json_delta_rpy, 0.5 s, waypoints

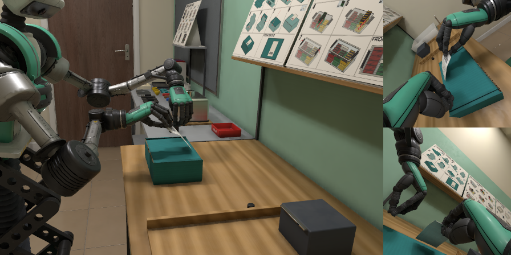R 493 -14 167, 84 -3 -54, 54 -7 84, 0, tips 15 40 124, 21 51 125, 4 53 124, -12 51 121, -27 49 109. L 547 105 134, 0 -1 -100, -9 100 -1, 0, tips 14 -39 124, 21 -48 125, 4 -49 124, -12 -51 122, -28 -53 110. Base. Camera 313 -1041 459, 24 93 -28, 97 -24 3

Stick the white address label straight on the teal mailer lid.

{"right": {"position": {"x": -0.7, "y": 1.0, "z": -4.4}, "rotation": {"roll": 0.9, "pitch": 0.1, "yaw": -1.1}, "thumb": {"thumb_x": 1.2, "thumb_y": 9.7, "thumb_z": -3.2}, "index": {"index_x": -0.5, "index_y": -6.4, "index_z": -2.4}, "middle": {"middle_x": 0.3, "middle_y": -2.7, "middle_z": -1.4}, "ring": {"ring_x": -0.1, "ring_y": -0.3, "ring_z": 0.2}, "little": {"little_x": 0.1, "little_y": 0.0, "little_z": 0.0}}, "left": {"position": {"x": 0.2, "y": -0.3, "z": 0.2}, "thumb": {"thumb_x": 0.7, "thumb_y": -4.0, "thumb_z": -1.0}, "index": {"index_x": 0.5, "index_y": -2.0, "index_z": 0.0}, "middle": {"middle_x": 0.0, "middle_y": 0.3, "middle_z": -0.2}, "ring": {"ring_x": 0.0, "ring_y": 0.1, "ring_z": 0.0}, "little": {"little_x": 0.0, "little_y": 0.1, "little_z": 0.0}}, "base": {"forward": -0.1, "left": 0.0, "turn_left": 0.0}}
